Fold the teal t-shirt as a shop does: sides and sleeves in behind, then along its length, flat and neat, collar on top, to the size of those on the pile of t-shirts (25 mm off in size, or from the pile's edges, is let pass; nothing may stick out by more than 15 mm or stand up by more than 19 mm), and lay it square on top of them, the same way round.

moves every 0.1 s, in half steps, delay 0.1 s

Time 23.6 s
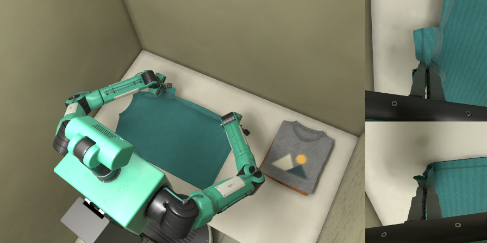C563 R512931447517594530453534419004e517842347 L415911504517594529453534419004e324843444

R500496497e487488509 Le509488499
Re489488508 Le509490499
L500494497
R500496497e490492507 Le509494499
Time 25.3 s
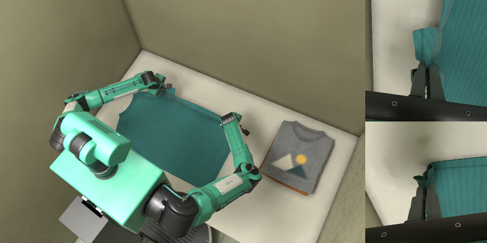C563 R512930447517594531453535419004e514837348 L414911502517594530455535418004e325838443

R493500483503500498500 L482500466506486498500
R491500481503500498500 L481502464506484498500
R491500481506500498500 L480506463508484497500
R493502483506500498500 L479508461508482497500
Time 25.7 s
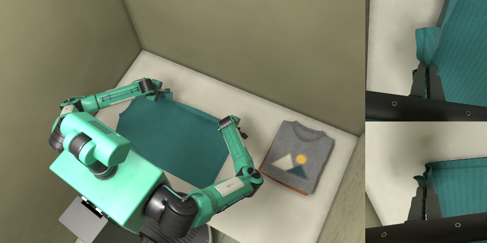C563 R510931444519593533454538420004e515838344 L410912495515592536465539415004e320840438

R491504481505500496500 L477512458508482497500
R490506480505500496500 L477516458508482497500
R490508480 L478518459509482499500
R490508483504500499500 L481522460509482499500
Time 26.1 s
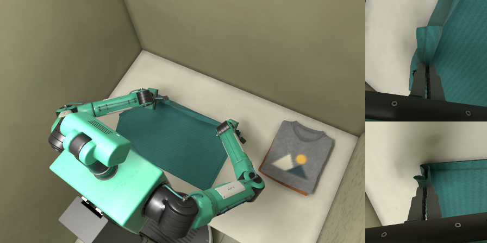C563 R508932440521591536454542421004e516840340 L405915486511589544478545413004e314843431

R491510481505500496500 L479526461509482499500
R491512481505500496500 L480528463509482499500
R493512483 L482530466509484499500
R494512485504500499500 L483532470510486500500
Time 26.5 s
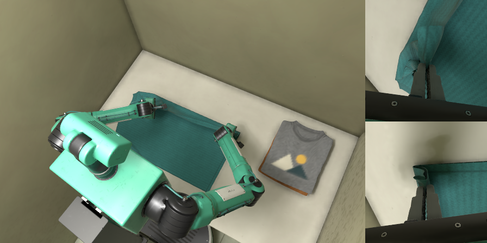C563 R506935437522589539455545423004e516842336 L400922478506586551491551415004e312848423

R493514488506500498500 L486534473510488500500
R495514489 L487534475507488500500
R495514489503500498500 L489536478507490500500
R496514491 L491534481508492501500
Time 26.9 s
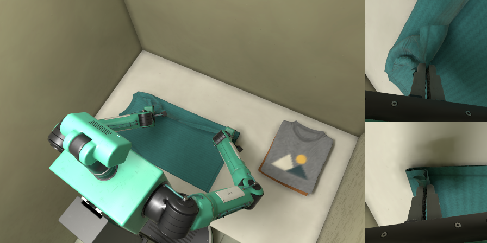C563 R505938434523588541456547424004e515845334 L397930473501583556499556417004e313852416

R497512492503500498500 L492532486508494501500
R498510497e498500507 L495530489507494500500
R499512496502500499500e502492513 L496530491507496500500
R500510497502500499500e503490515 L498526494506498501500
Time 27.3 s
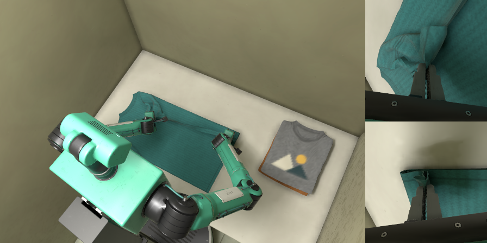C563 R504941433524587543456549425004e514846333 L396937470498579561502561421004e315856411

R500506497e502490513 L499520496504498499500
R499502496e501494509 L499510496
hold
R500498497
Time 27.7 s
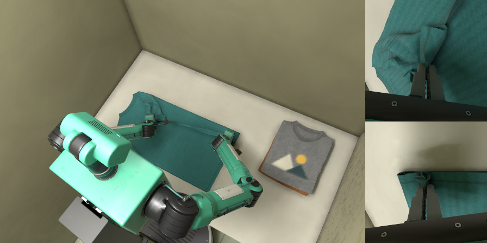C563 R504943433525587543457550425004e514844335 L395941470498578563503563423004e317858408

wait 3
L500498500
R497498500
L500498500
hold
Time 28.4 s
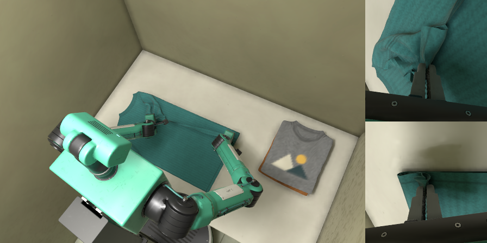C563 R504943433525587543457550425004e514844336 L395941470498578563503563422004e317858409

hold
hold
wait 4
R502496503500500500532 L498494501500500500532
R505492506 L499490506
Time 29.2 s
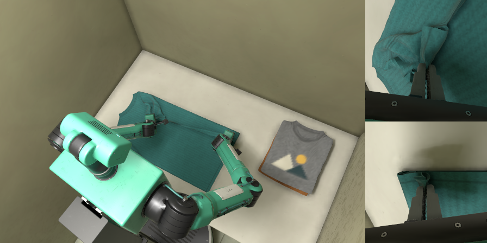C563 R504943433525587543457549425004e514844336 L395941470498578563503563422004e317858409

R506492508 L499490508
R504492505 L499492506
R499490498 L500488497
R495486489 L501486487
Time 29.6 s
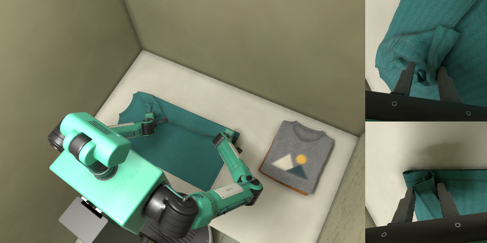C563 R505942435525587543457549425036e514843337 L395939472498578563503563422036e317857410

R493484483 L499484481
R491482481 L501480477
R490480483 L501478474
R490480480e517490490 L500480473
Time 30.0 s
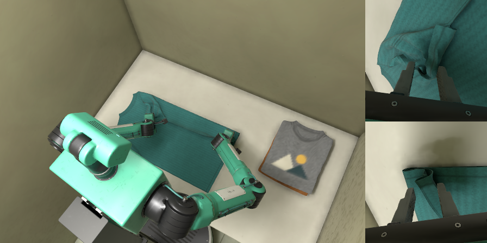C563 R503938432525587543457550425036e517842334 L395936468498578563503563422036e315857409

R490480480e521486495 L500478473
R489478481e520484497 L500478476
R491478481e518482497 L500480476
R493480483e516484498 L500482476
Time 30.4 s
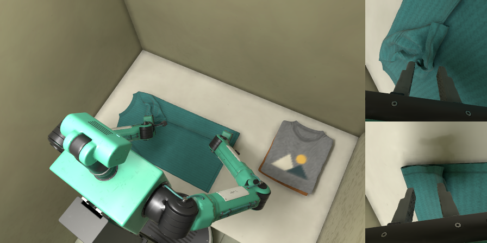C563 R501934428525587543457550425036e521840332 L395931462498578563503563422036e312857407

R491484484e513486501 L502482479
R493488488e510490500 L501486484
R497492492e506494501 L500492490
hold
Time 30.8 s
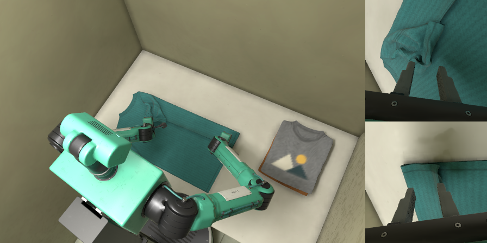C563 R499931425525587543457550425036e524837331 L396928459498578563503563422036e311856405

hold
hold
R491496487498500501500 L497496502496494498500
R485492476495500504500 L492494506492490496500
R484492467492500503500 L490492507491486494500
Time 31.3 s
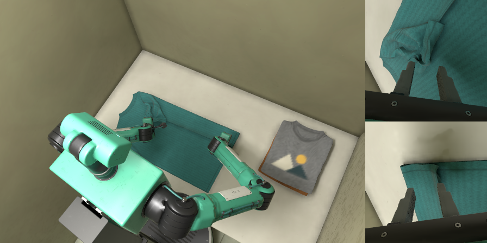C563 R499930424524587543456549425036e525836330 L395928459497578562505562422036e311856405

R483492463492500503500 L489494508491482494500
R478492459492500506500 L488494511490482493500
R477492458489500505500 L487492512487480492500
R474492454489500505500 L487492512487478492500e503498510
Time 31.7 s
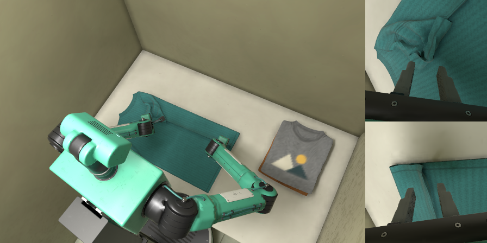C563 R494929417521590537455543422036e527836327 L393927461494583555518555419036e311856405

R473492453489500505500 L487494512486478491500
R472494451489500505500 L485494513486476491500
R472494448489500508500 L485494513484476492500
R470496445489500508500 L485496513483476490500
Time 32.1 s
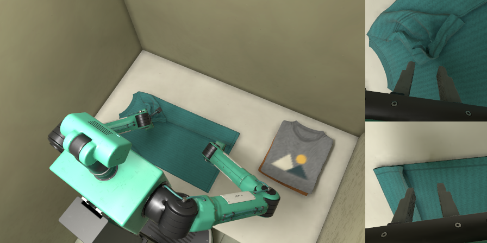C563 R489927407517594530453535419036e529835323 L390926464491589544536545418036e311856407

R471496447488500507500e507494490 L486496515485474489500
R471498447488500507500 L485496516486474491500
R468500446488500507500 L483498515484474492500
R468502446488500507500 L485498513483474490500
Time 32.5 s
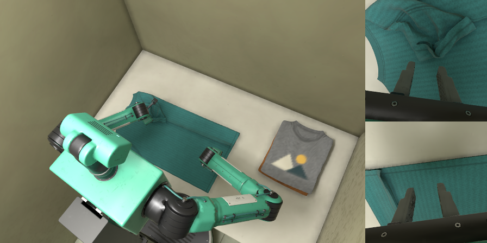C563 R482926395512597521451524416036e531834320 L387925468490595531554531422036e312856407

R471502447488500507500 L485498513483476490500
R472502448489500505500 L487500512486476491500
R473504450489500505500 L489502513487476492500
R474506454490500507500 L489502513487478492500
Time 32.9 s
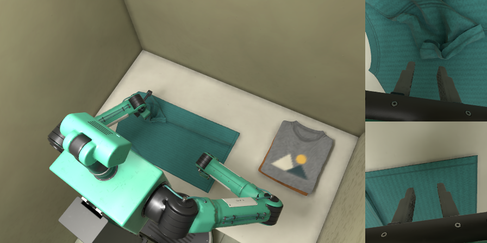C563 R476927384507599512451514414036e531835316 L384925471493598517571517431036e313856408

R475506456490500507500 L488500511487480492500
R478506459491500504500 L490500510487482492500
R480506463491500504500 L490502510490482493500
R482504469494500505500 L493502508491484494500
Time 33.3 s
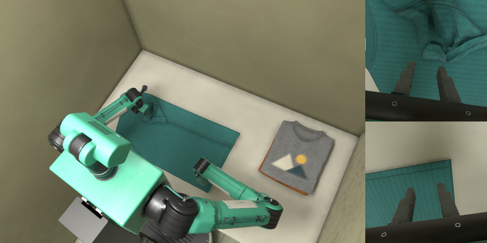C563 R470929374503600505450506413036e530836313 L382926474497600506581506442036e316857409

R486504473495500504500 L495500506492488496500
R491502481497500502500 L497498502
R498500494498500501500
hold
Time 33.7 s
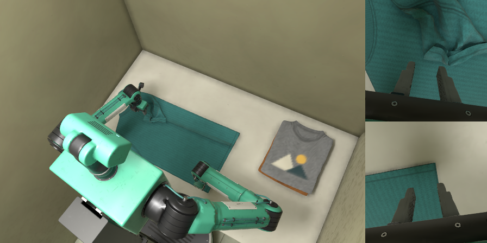C563 R467930369500600501450501413036e530837311 L380927476500600500586500450036e317857409

hold
R499498498 L513506508
L529514516
L534516520
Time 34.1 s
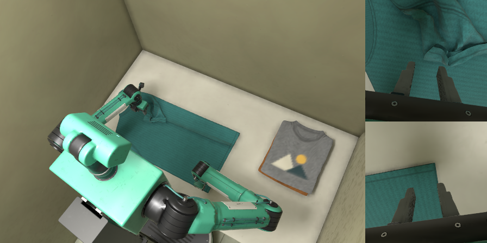C563 R467930369500600500450500413036e530837311 L381927477500600500586500450036e318858410

L533516521
L533516518
L533514518
L533514518
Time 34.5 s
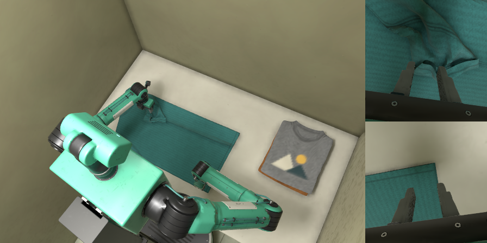C563 R467930369500600500450500413036e530837311 L389932482500600500586500450036e327859414

L533516518
L531516519
L530514518
L520514510
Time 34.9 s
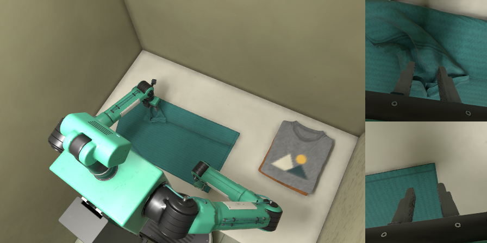C563 R467930369500600500450500413036e530837311 L396936486500600500586500450036e336860418

L506516501
L499518498
L499522498
L499524498
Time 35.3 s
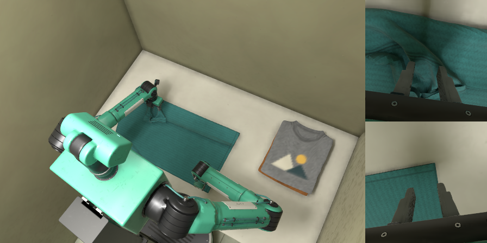C563 R467930369500600500450500413036e530837311 L399940487500600500586500450036e340860419

L499522498
L499518498
L499514498
L500508497
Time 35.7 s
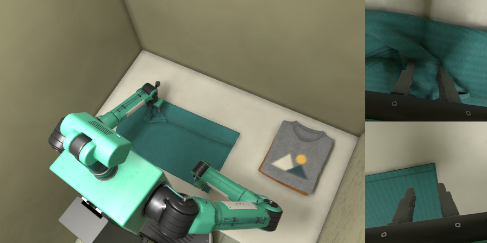C563 R467930369500600500450500413036e530837311 L399945488500600500586500450036e343860419

hold
hold
L496496495
L494490492
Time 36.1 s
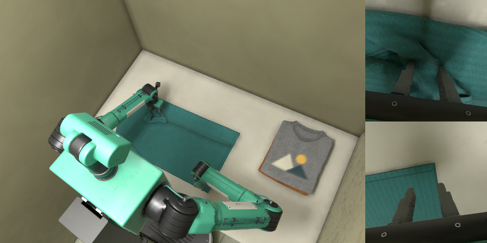C563 R467930369500600500450500413036e530837311 L399946487500600500586500450036e343860419

L489492485
L485496479
L482498476
L485498479
